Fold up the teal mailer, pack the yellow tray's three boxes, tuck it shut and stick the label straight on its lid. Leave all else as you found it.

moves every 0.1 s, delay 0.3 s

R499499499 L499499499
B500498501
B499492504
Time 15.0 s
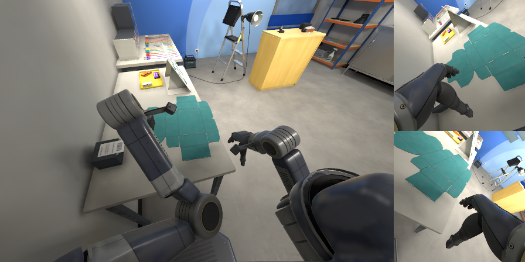C548 R542620327500600500475500597096t515488623i521606624m504606625r487607622l472604602e590622263 L456597332500600500526500403096t515512623i521394624m504394625r487393622l472396602e500595265

L500500499 B497484508
R502500499 B495476512
B494469516
B494462520
B493456523
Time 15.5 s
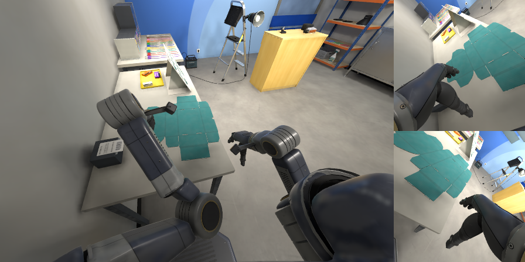C548 R542620327500600500475500597096t515488623i521606624m504606625r487607622l472604602e591622263 L456597332501600499526499403096t515512623i521394624m504394625r487393622l472396602e501595265

B492450526
B492445529
B492441531
B491438532
B490436533
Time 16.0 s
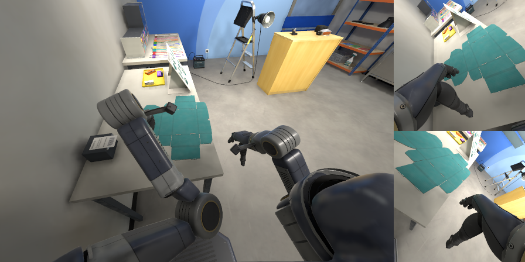C548 R542620327500600500475500597096t515488623i521606624m504606625r487607622l472604602e588622261 L456597332500600499526499403096t515512623i521394624m504394625r487393622l472396602e498595265

B490435534
B490435534
B490435533
B490437532
B491440531
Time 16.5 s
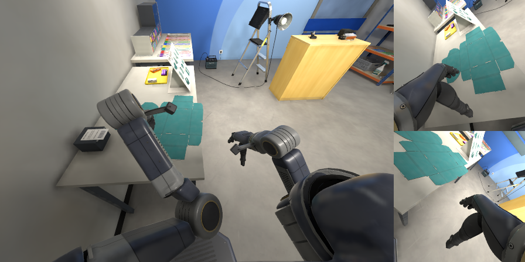C548 R542620327500600500475500597096t515488623i521606624m504606625r487607622l472604602e587622262 L456597332500600500526499403096t515512623i521394624m504394625r487393622l472396602e497595265

B492443530
B492447528
B492453525
B493459521
B494465518
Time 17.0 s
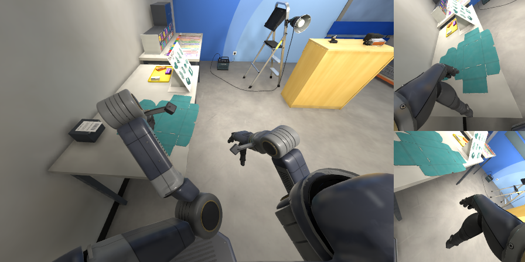C548 R541620327500600500475500597096t515488623i521606624m504606625r487607622l472604602e589622263 L456597332500600499526499403096t515512623i521394624m504394625r487393622l472396602e500595265

B495472515
B497480511
B498488506
B499495503
B501496503
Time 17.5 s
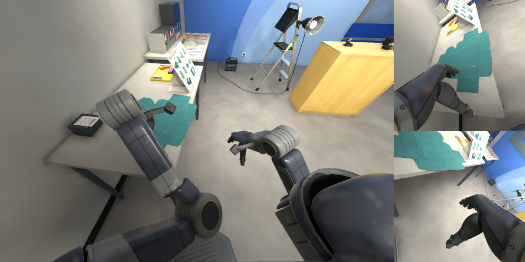C548 R541620327500600500475500597096t515488623i521606624m504606625r487607622l472604602e589621263 L455597332500600499526500403096t515512623i521394624m504394625r487393622l472396602e499595265

B503492506
B505486510
B507479514
B509473519
B510468523
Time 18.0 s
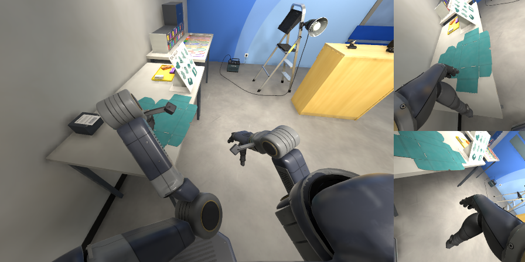C548 R542620327500600500475500597096t515488623i521606624m504606625r487607622l472604602e591622263 L456597333501600500526499403096t515512623i521394624m504394625r487393622l472396602e501595266

B512464527
B514459530
B517455534
B518450537
B519446539
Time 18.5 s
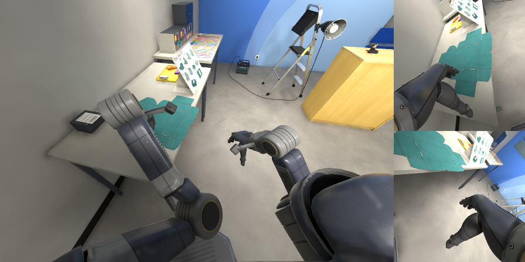C548 R542620327500600500475500597096t515488623i521606624m504606625r487607622l472604602e588622261 L456597333500600500526500403096t515512623i521394624m504394625r487393622l472396602e499595264

B520443541
B522441544
B523439546
B524436547
L499500499 B524435548
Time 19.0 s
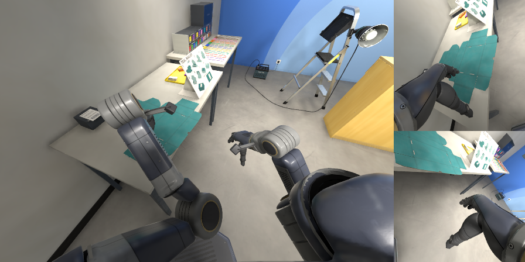C548 R542620327500600500475500597096t515488623i521606624m504606625r487607622l472604602e590622263 L456597333500600500526500403096t515512623i521394624m504394625r487393622l472396602e500595266

B524434549
B524434549
B524434549
B524435548
B524436547
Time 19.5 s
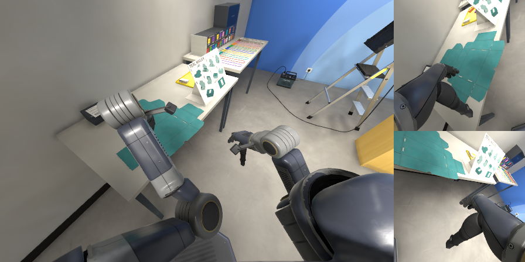C548 R542620327500600500475500597096t515488623i521606624m504606625r487607622l472604602e587622259 L456597332500600499526499403096t515512623i521394624m504394625r487393622l472396602e497595263

B523438546
B522440545
B521442542
B520445540
B518450537
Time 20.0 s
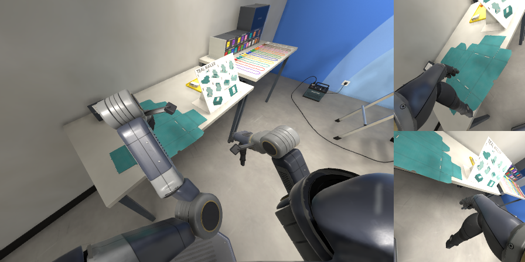C548 R541620327500600500475500597096t515488623i521606624m504606625r487607622l472604602e587621259 L456597332500600499526499403096t515512623i521394624m504394625r487393622l472396602e498595263

B517454534
B515458531
B513462528
B511467524
B509473520
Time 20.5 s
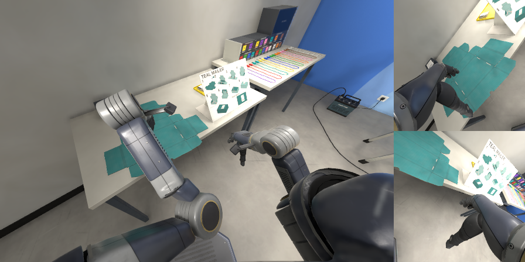C548 R541620327500600500475500597096t515488623i521606624m504606625r487607622l472604602e589621263 L456597332500600499526499403096t515512623i521394624m504394625r487393622l472396602e500595265

B507479516
B505484512
B503490507
B502496503
hold
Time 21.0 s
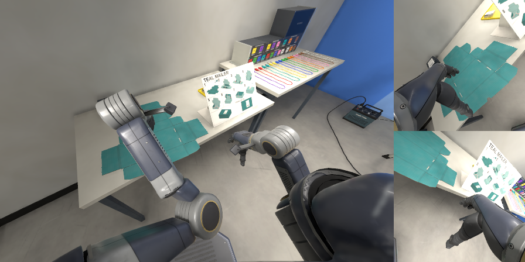C548 R541620327500600500475500597096t515488623i521606624m504606625r487607622l472604602e589621262 L456597332500600499526499403096t515512623i521394624m504394625r487393622l472396602e499595264

hold
hold
hold
hold
Rt515509502i501506498m500502500
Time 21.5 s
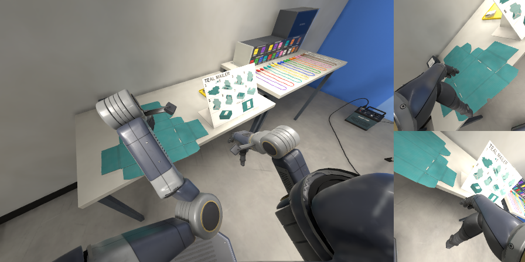C548 R542620327500600500475500597096t515488623i521606624m504606625r487607622l472604602e590622263 L456597332500600499526499403096t515512623i521394624m504394625r487393622l472396602e500595265

Rt545536498i502518491m500514497r499507498l499501499
Rt559566481i504527484m500523494r498516493l497504498
Rt541586461i504530477m500535485r496530482l493511492
Rt501581454i503520483m501529484r497524485l490519483
Rt479553468i502510489m501518487r497520485l492513488
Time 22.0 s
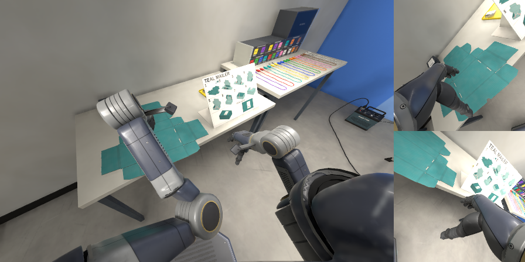C548 R542620327500600500475500597093t546508625i522616620m504615624r487611621l472604603e590622263 L456597332500600499526499403096t515512623i521394624m504394625r487393622l472396602e500595265

Rm500510490r498510491l495507493
Rt490508496i501503496m500506494r499506494l497503496
Rt495504498
Rt497502499l499502497 Lt514491502i501494498m500497500
Rt498501500i500504496 Lt545464498i502482491m500486497r499494498l499499499
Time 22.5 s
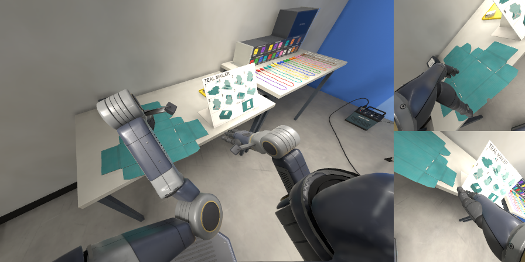C548 R542620327500600500475500597029t559601575i526639602m504651604r482644599l461620589e590622263 L456597332500600499526499403096t515512623i521394624m504394625r487393622l472396602e500595265

Lt559434481i504473484m500477494r498484493l497496498
Lt541414461i505470477m500466485r496469483l493489492
Ri500503496 Lt502419453i503481483m500472484r497475485l490481483
Rt501500499 Lt480447468m500479484r497481484l492487488
Lt479475485i501495494m500489490r498491491l495493493
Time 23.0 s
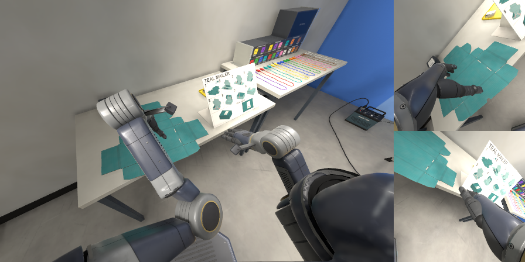C548 R542620327500600500475500597029t556604575i526642600m504653602r482645597l460623585e590622263 L456597332500600499526499403077t570466615i524373613m504375621r486382617l470395602e500595265

Rt500500499 Lt489491496r499494494l497497496
Rt499500500i501503496 Lt495496499
Re511492501 Lt497499500i500496496l499498497
R499499499e522483501 Lt498499500r500500499
Ri500502497e527477501 Lt495498500i500497496
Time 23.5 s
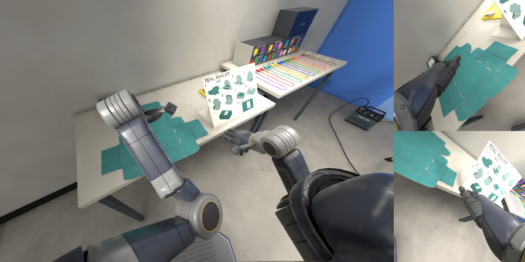C548 R542620327500600500475500597029t556604574i526642599m504653602r482645597l460623585e590622263 L456597332500600499526499403028t558397575i526361603m504347602r482355598l461379588e500595265

Re526475501 Li500497496r500500499
Re525473501 Lt498499500
Ri500503496e524472501 Lt502501500
Re519476501
Lt501500500
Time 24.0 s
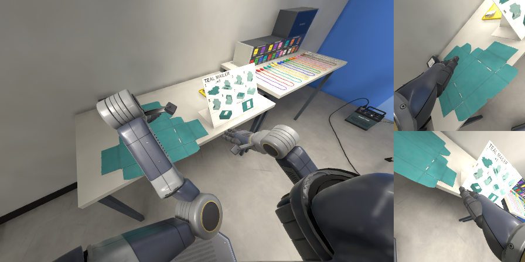C548 R542620327500600500475500597029t555604574i526642599m504653602r482645597l460623585e600613263 L456597332500600499526499403027t553395575i526359600m504347602r482355597l460377585e500595265

Ri501503496 Lt502500500
Ri501502498 Lt501500500
Ri501503496 Lt501500500
Ri500502497 Lt501501500
Lt501500500
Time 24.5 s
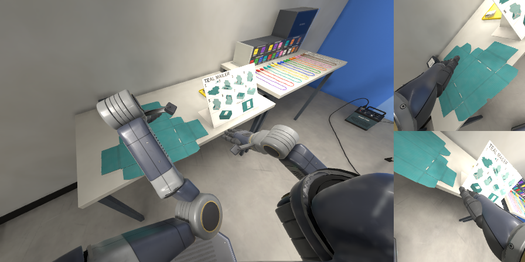C548 R541620327500600500475500597029t555604574i527643598m504653602r482645597l460623585e608603264 L456597332500600499526499403029t556396575i526359600m504347602r482355597l460377585e500595265

Ri500499501 L499498500501500500500t499500500
L498494503503500500500
Ri500499501 L497490507505501501500e494502506
L496486510507501502500e490505509
L496482513508502502500e489505511
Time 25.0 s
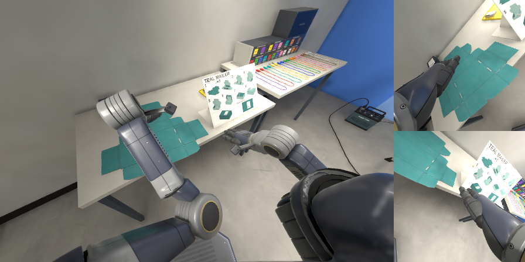C548 R541620327500600500475500597030t555604574i527644596m504653602r482645597l460623585e608604264 L456596333500600500526500403029t556397575i526359600m504347602r482355597l460377585e500595265

L496477515510502502500e488504512
L496474516512503503500e484506513
L496471517513504504500e481507514
L498469518514505505500i501497497e478508515
L500468518514506506500e476508515
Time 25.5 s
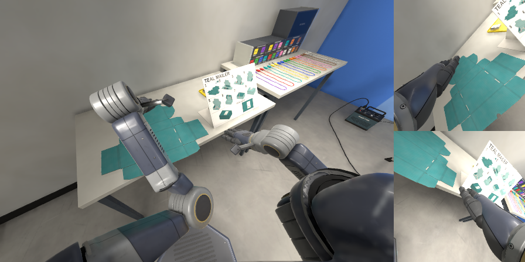C548 R541620327500600500475500597030t555604574i527643597m504653602r482645597l460623585e608603264 L454585342496598518522519404029t555396575i526358600m504347602r482355597l460377585e493597271

L503468518514507507500e473509515
L506469516514508507500i500499498e470509515
L510473515513509508500i500500499e467510514
L513478513511510509500i500501500e465509512
L515484512509511508500e462509511
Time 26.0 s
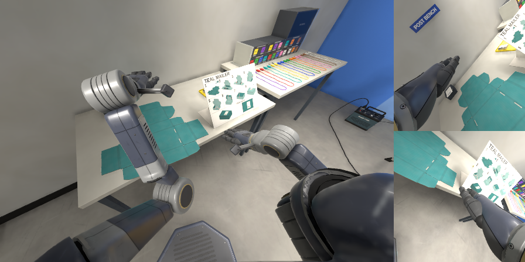C548 R542620327500600500475500597030t555604574i527643597m504653602r482645597l460623585e608604264 L455568353488589543506544411030t555396575i527356596m504347602r482355597l460377585e480602280

L515488510507512507500e459507511
L511491508505511505500e455503511
L503492505503508501500e452498511
L495494502500506499500e450493510
L489498500498504499500e449490508
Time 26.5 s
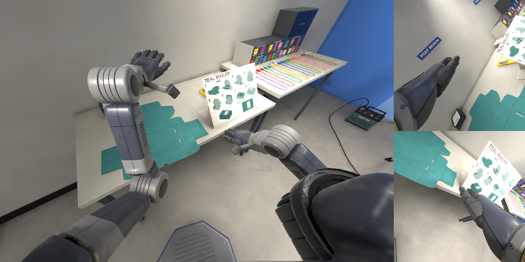C548 R542620327500600500475500597030t555604574i527643597m504653602r482645597l460623585e608603264 L462559361486579559481557420029t555396575i527357596m504347602r482355597l460377585e458605286

L485504499495503499500e448490504
L483512498493502499500e448489499
L480518496491500499500e448488494
L476525494488499499500e449488489
L472529491486497499500e451488485
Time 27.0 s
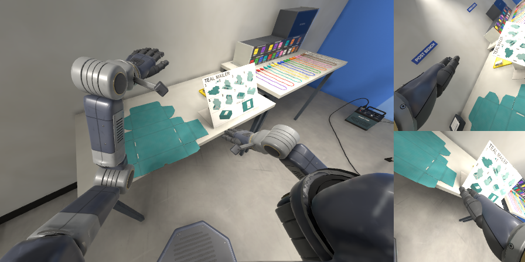C548 R542620327500600500475500597030t555604574i527643597m504653602r482645597l460623585e608603264 L458559362490582556476553419029t555396575i527357596m504347602r482355597l460377585e436601290

L469534489485496499500e453488481
L467536486484494498500e455488477
L465538482483493497500e460488475
L464538479482492497500e463488473
L464537477482491497500e467487473
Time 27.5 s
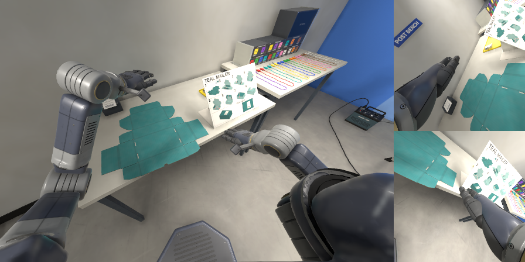C548 R542620327500600500475500597030t555604574i527643597m504653602r482645597l460623585e608603264 L442578356489595531483529406029t555396575i527357596m504347602r482355597l460377585e404594280

L465535474483490496500e471489472
L468533472484490496500e475491472
L470529472485490496500e479491473
L473526473486490496500e482491475
L477523474488490496500e485492477
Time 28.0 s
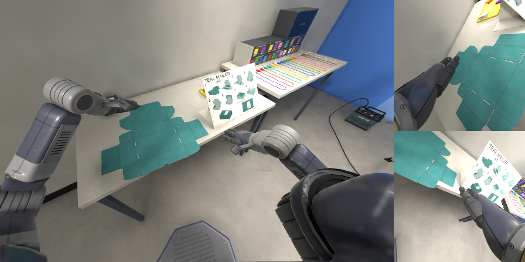C548 R542620327500600500475500597030t555604574i527643597m504653602r482645597l460623585e608603264 L425597343493600500499500400029t555396575i527357596m504347602r482355597l460377585e389589268

L480519476489491496500e488493479
L484516478491493497500e492494484
L487513482493494498500e493495486
L491509486495495498500e495496490
L494505490496497498500e497497494
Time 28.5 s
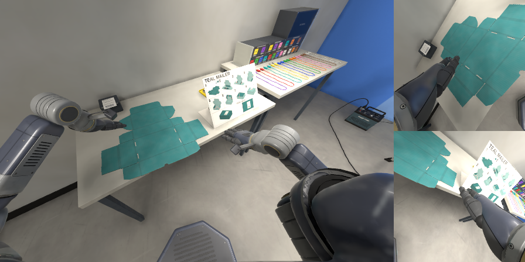C548 R542620327500600500475500597030t555604574i527643597m504653602r482645597l460623585e608604264 L412610329503597476515476404029t555396575i527357596m504347602r482355597l460377585e380585254

L497502494498498499500
hold
hold
hold
hold
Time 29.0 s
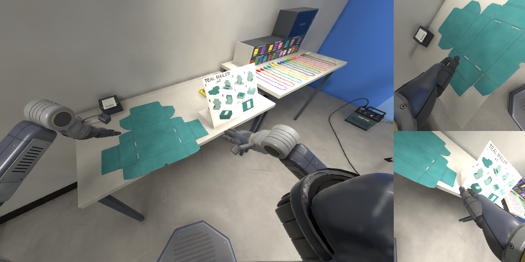C548 R542620327500600500475500597030t555604574i527643597m504653602r482645597l460623585e608603264 L409613323507595469521468408029t555396575i527357596m504347602r482355597l460377585e377583248

hold
L501499499
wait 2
R485498516497493498500
R469495533494485496500e492478571
R461494540493482495500e484472578
R461494539493483495500e477473568
R461493538493483495500e470474561 L500499498
R462492537494483496500e465475553
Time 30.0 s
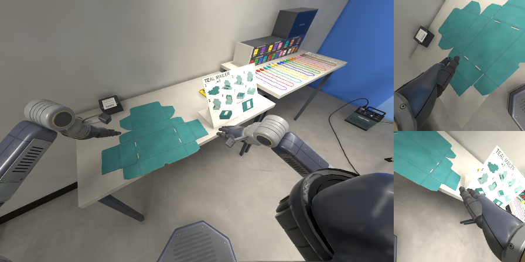C548 R535619334503600495464506593030t555604574i527643597m504653602r482645598l460623585e606599280 L409613323507595469521469407029t555396575i527357596m504347602r482355597l460377585e377583249

R462493538494482496500e460476547
R462493539494482496500e456476542
R462494539494483496500e451476537
R464494536494484496500
R478496521497490498500
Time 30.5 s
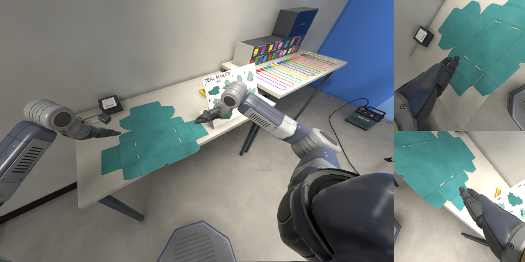C548 R515616355516597484438522575030t555604574i527643597m504653602r482645598l460623585e590585311 L409613323507595469521468408029t555396575i527357596m504347602r482355597l460377585e377583248

R494498506
R503499500501500500500
hold
hold
R500501500
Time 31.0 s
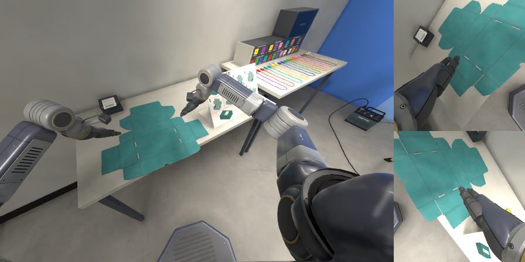C548 R501613369525595480424532557030t555604574i527643597m504653602r482645598l460623585e571576323 L409614322507595469521468408029t555396575i527357596m504347602r482355597l460377585e378583248

R500505499e500504500 L500504499e500504502
R501511498e500511500 L501511499e500511502
R501518499e499519500 L501518499e501519502
R501524500e499523500 L501524499e501523501
R501527499e499525500 L500527499e501525500
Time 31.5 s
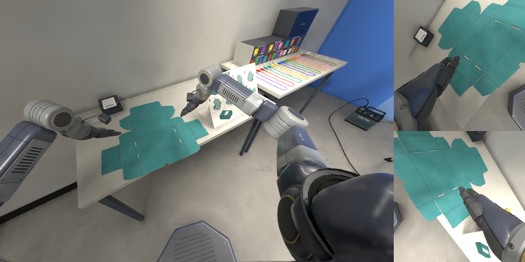C548 R501614369525595481425532557030t555604574i527643597m504653602r482645598l460623585e571577324 L409613323507595469521468408029t555396575i527357596m504347602r482355597l460377585e377584248

R501524499e499524500 L500524499e501523501
R501520499e499522500 L500520499e501521502
R501519499e499521500 L500519499e501520502
R500519499e499520500 L501518499e500519502
R500517499e499518501 L501517499e500518503
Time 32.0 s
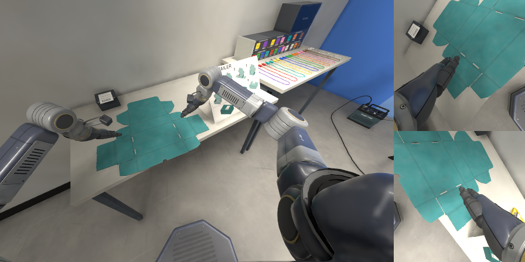C548 R501615369525595481425532557030t555604574i527643597m504653602r482645598l460623585e571577323 L409615322507595469521468408029t555396575i527357596m504347602r482355597l460377585e378584247

R500511499e499515501 L500512499e500515503
R501504499
hold
hold
hold
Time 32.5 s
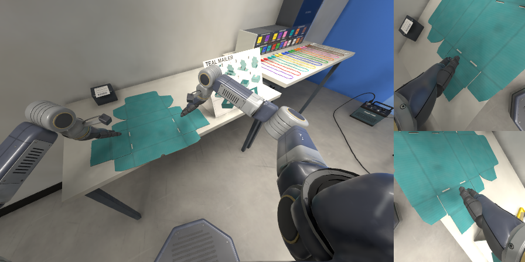C548 R501613369525595481425532557030t555604574i527643597m504653602r482645598l460623585e571576324 L409613322507595469521468408029t555396575i527357596m504347602r482355597l460377585e377583248

hold
R501516501 L502515502
R502529503 L504529503
R502528502 L503528502
R501519500 L501519500
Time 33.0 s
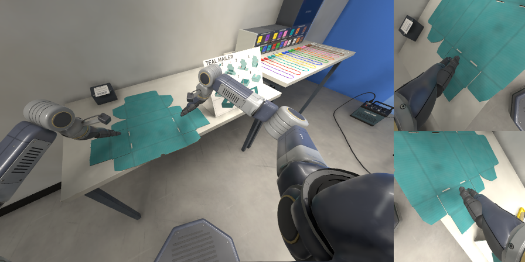C548 R501614369525595481425532557030t555604574i527643597m504653602r482645598l460623585e571576324 L409614323507595469521469407029t555396575i527357596m504347602r482355597l460377585e377583248

R501511499 L500511498
R500510499m500499501 L500511498m501501502
R499509498 L499509498
R497507495m500497504 L498507493496500499500
R495506489m501496505 L497505487m501504505e497499492
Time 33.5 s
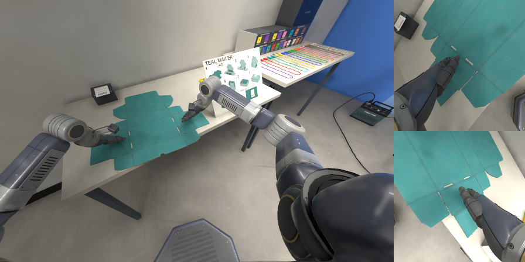C548 R501625371524595482424530558031t555604574i527643597m504656599r482645598l460623585e571583323 L409625324506596472521471407031t555396575i527357596m503344598r482355597l460377585e379590247

R494505484m503495506e499499501 L497504480m500506508e496499487
R493505478m504493508e499499501 L496503473i500499500m500508510r500501502
R492504474m505494508 L495503468r500501502
R491503472m506493509 L495503465i500501502m499510512
R491503472m506492509 L495503464i500501501m499512514
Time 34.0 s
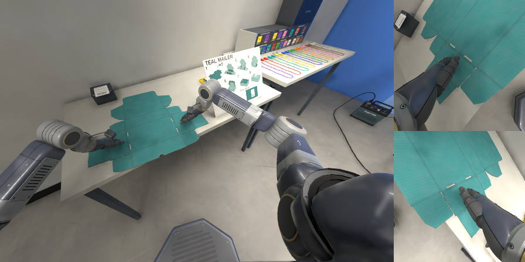C548 R499625366522596483424528559032t555604574i527643597m499658595r482645597l460623585e573584321 L408625318506596472521472407033t555396575i527356596m505339592r483355596l460377585e378591241

R490504471m507491510 L495503464m499514515
R491504471m508489513 L495504464m499514516
R491504472m508488514 L496504465m499514516e503501470
R491504474m508488514 L496504467m499514516
R492505477m508489512e494499503 L496504471m499515516r500500499
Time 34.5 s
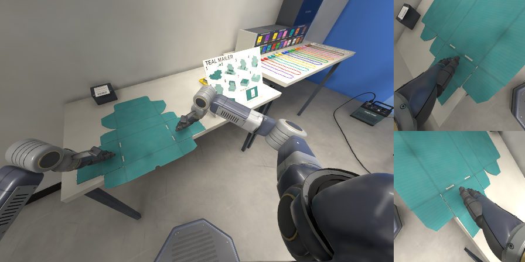C548 R494625352523596483424528559032t555604574i527643597m502657597r482645597l460623585e573586320 L405625300506596473522472406032t555396575i527357597m505343596r483356598l460377585e379595221

R494506480m508488512e494498503 L497505475
R496506484 L498505481m499515515
R498504487m507488513 L499504486m499516516
R499499491m507488513 L500498491m499516516
R500492495m506487513 L500491495m500516516
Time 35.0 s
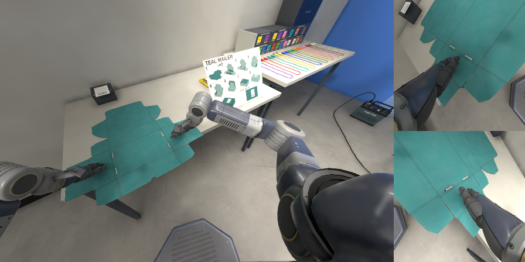C548 R490625343522596484424527560031t555604574i527643597m504655600r482645597l460623585e573587320 L403625288505596473522473406031t555396575i527357597m504344599r483356598l460377585e382597209

R500483497 L500483497m500514513
R501477497m502493506 L500478497m501511509
R501482498m497502498 L501483498m501499499
Rm495508493 Lm501491492
Rm494509492 Lm500490491
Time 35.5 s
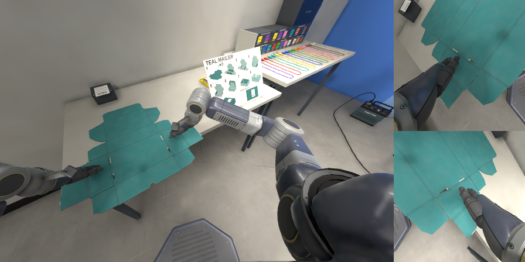C548 R490618340525595481424531558024t555604574i527643597m511643612r482645597l460623585e571583322 L403618285507595470521469407023t555396575i527357597m504361615r483356597l460377585e381593209

Rm496507493 Lm500490491
R499500493 L497500499501502500500m500493493
R492501464501500502500e499503499 L476500500506508500500
R485502433503500503500e493507500 L454501501511515501500m500498497
R483503423503500503500e484509502 L445502503513517501500m500497497
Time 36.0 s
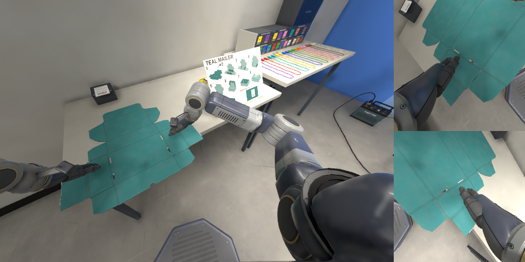C548 R490617339525595481425532557029t555604574i527643597m504653603r482645597l460623585e570583322 L403616285507595469520468407030t555396575i527357597m504347603r483356597l460377585e380592209

R484504428502500503500e474509503 L447504507513517500500
R486506439501501503500e472507504 L452506512513516500500
R489507450501501502500 L458507516513515500500
R493507464500500501500 L467508522512514500500
R496508476500500501500 L473510528512513500500
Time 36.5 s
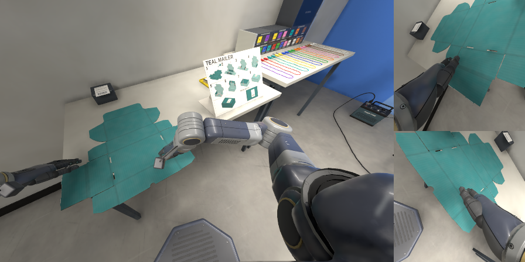C548 R482618307520597485423525559030t555604574i527643597m504653602r482645597l460623585e564586323 L378618288501599488495488401030t555396575i527357597m504346602r483356597l460377585e386596201

R499511488 L475514534512512499500e494504527
R500514496 L475518537512512498500m500501500e492501532
R501517500 L475521539512511497500e492500539
R501518500 L475523539512510496500m500501500e493498545
R501515500m500501499 L477522535510509496500
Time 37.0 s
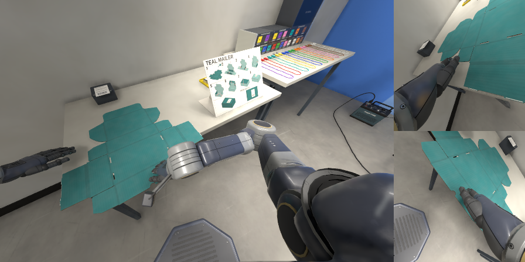C548 R478623292519597486423523560030t555604574i527643597m504653602r482645597l460623585e554589324 L361624304504599510470511405030t555396575i527357597m504346601r483356597l460377585e384599210

R501511500 L480519531509507496500
R501506500m501501499 L489516529508506497500
R501502499 L498513529507504497500
Rm501500500 L509508526505502498500
Rm501499501 L519504522503501500500
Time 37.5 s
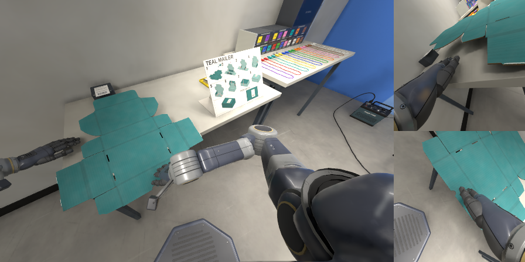C548 R479631292518597486423523560031t555604574i527643597m504655600r482645597l460623585e557593321 L349636325516595528456532416030t555396575i527357597m504347602r483356597l460377585e381597234

L526501520502500500500
L530500520e506512498
Rm500499500 L531499519e505510498
R500498501500499500500 L530499518e506509500
R495487509503499504500m500497502 L525495516502500499500
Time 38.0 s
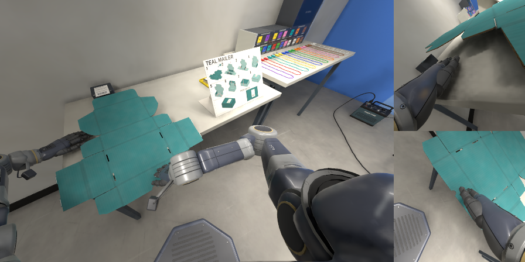C548 R478631292518597486423523560031t555604574i527643597m504655600r482645597l460623585e557593321 L359639340520592533454539420030t555396575i527357597m504347601r483356597l460377585e384598245

R488476520506500509500 L518491512504500498500
R480481531507500510500e504491503 L510493506m500501502
R473495538508500509500m500500501e503496502 Lm500500501
R470504540507500509500m500500501e501502499 L501498500501500500500
R470509538507500510500e501507497
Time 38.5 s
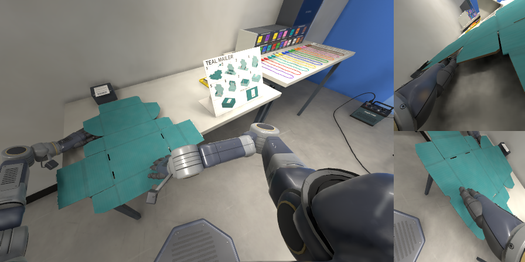C548 R473624301508599493421511560029t555604574i527643597m504652602r482645597l460623585e558590322 L370637347521591536455542421030t555396575i527357597m504347602r483356597l460377585e386602245

R475521531508501511500m500501499e505516492
R481533522509501512500m500501499e509526485
R490532511507500509500e510524485
R498525503
R501519500501500501500r500501499
